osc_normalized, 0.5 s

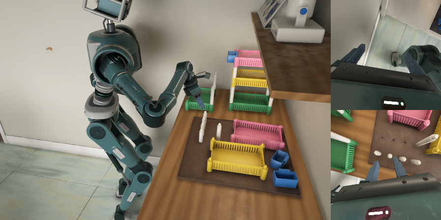R 450 -201 948, 40 5 -91, 14 -99 0, 40. L 167 331 560, 35 -11 -93, -17 -98 6, 110. Base. Camera 223 -1310 1554, 4 87 -50, 100 -6 -2

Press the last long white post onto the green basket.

[0.170, -0.680, -0.077, -0.005, 0.021, -0.316, 0.28, 0.000, 0.000, 0.000, 0.000, 0.000, 0.000, -1.00, 0.000, 0.000, 0.000]
